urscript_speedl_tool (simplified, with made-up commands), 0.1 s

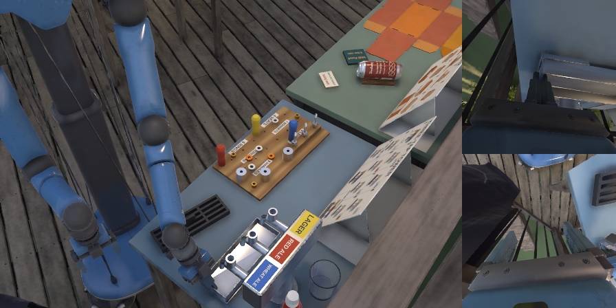R -425 1192 637, 0 100 0, 84 0 54, 94. L -106 1311 596, 40 87 -30, 64 -3 77, 3. Base. Camera 1341, -3 76 65, 100 4 0

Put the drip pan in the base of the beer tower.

right: speedl(in_tool([0.000, 0.000, 0.000, 0.00, 0.00, 0.00]), a=5)
right: rq_move(0)
left: speedl(in_tool([0.000, 0.000, 0.000, 0.04, 0.02, -0.02]), a=5)
left: rq_move(255)
set_base([0.000, 0.000, 0.00])
